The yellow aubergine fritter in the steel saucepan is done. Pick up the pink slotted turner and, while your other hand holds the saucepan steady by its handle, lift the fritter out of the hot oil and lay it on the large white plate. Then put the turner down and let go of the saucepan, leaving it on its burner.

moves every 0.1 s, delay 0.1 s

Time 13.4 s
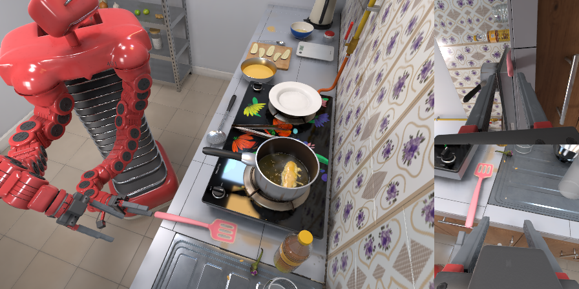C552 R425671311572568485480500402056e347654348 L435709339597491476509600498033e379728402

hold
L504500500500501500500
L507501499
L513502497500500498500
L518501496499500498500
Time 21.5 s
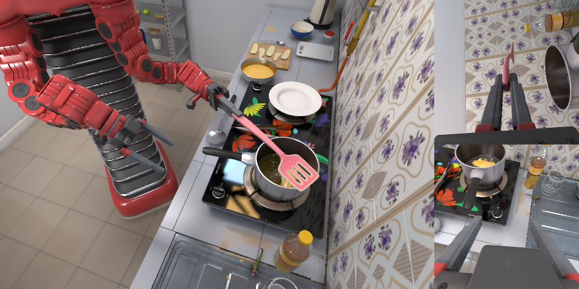C552 R465636349573568488482501402080e393622383 L516629380557496418509600501010e467657476

R550535553e532525547 L526527571502507508500e492512554
R546531548e528524539 L521524561501505507500
R540527541499499500500 L515520548501504505500
R530519531 L508512531
R520513521 L503506518500502502500
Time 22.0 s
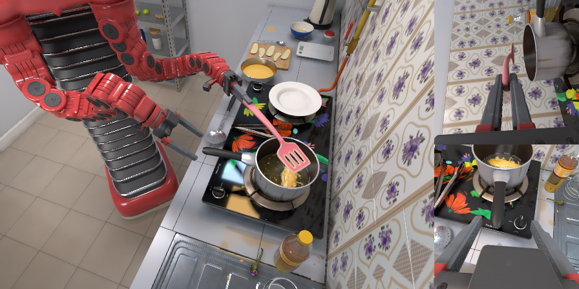C552 R484649368572569488484500401080e406631401 L526640404549504413499600504010e465661497

R510505512 L501502508500501501500
hold
hold
hold
R499499501 L498498501
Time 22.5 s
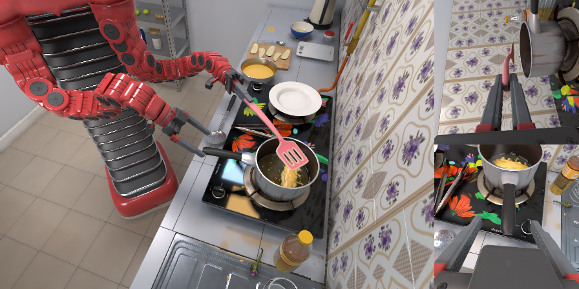C552 R488651372572568488484500401080e408634405 L526641407548505413497600505010e464664498

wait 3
R498499500 L498498500
R497498499 L497498500
hold
R497498500 L497497500
hold
hold
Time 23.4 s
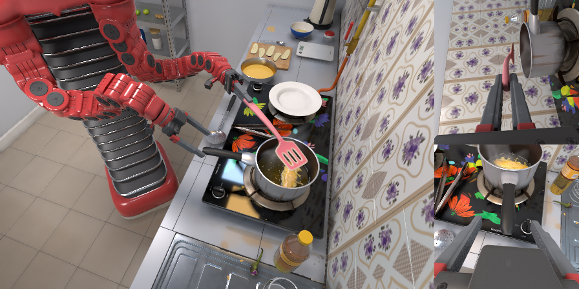C552 R488651371572568488484500401080e408634405 L526641407548505413497600505010e464664498

hold
R501502500 L498503502e495501499
R505505499 L497507503500500501500e494502499
R513512497 L495511505503500502500e494499502
R519519496500499500500 L494512506507500504500e498493506
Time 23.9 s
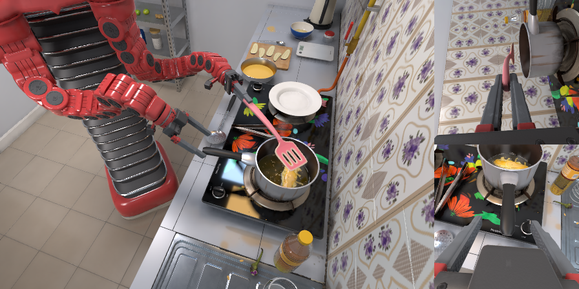C552 R489652371572568488484500401080e408634405 L526642408548506412497600505010e463664498

R524524495 L493508505511499506500e505478509
R525525494 L493501504514499509500e513463510
R522521495500499499500 L493491501517498511500e521448506
R517517497 L493481499519497512500
R511510498 L495476496520497512500
